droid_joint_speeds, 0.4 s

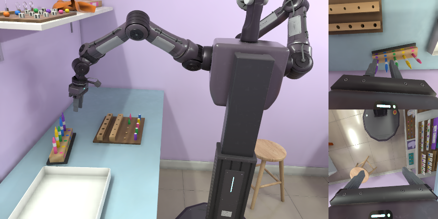R joints 144 1 -132 118 -32 33 -158, 375 -4 243, 0 0 -100, 0 100 0, 110. L joints 44 135 -100 81 -41 30 142, -21 765 201, -1 15 -99, -100 0 0, 36. Torso joints 770. Base. Camera -1087 207 730, 90 11 -42, 14 -99 5

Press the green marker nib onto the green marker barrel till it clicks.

[0.00, 0.00, 0.00, 0.00, 0.00, 0.00, 0.00, 0.00, -0.04, 0.04, 0.31, 0.63, -0.04, -0.40, 0.14, 0.67, 0.001, 0.000, 0.000, 0.000]
